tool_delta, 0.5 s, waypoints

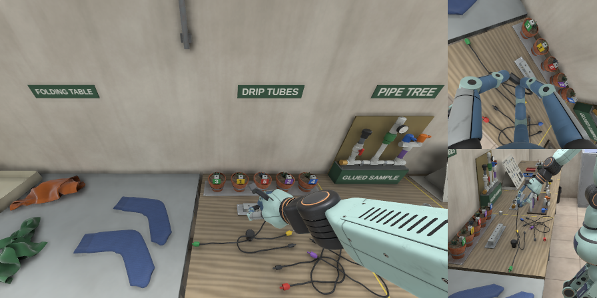R 118 447 327, -24 73 64, 88 -12 46, 17, tips 0 -34 146, 3 2 148, -12 2 147. Base. Camera 1550, 0 58 82, 100 0 0

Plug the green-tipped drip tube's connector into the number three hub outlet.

R466588501473488470498t500500501i490496496m507501498 B499500500
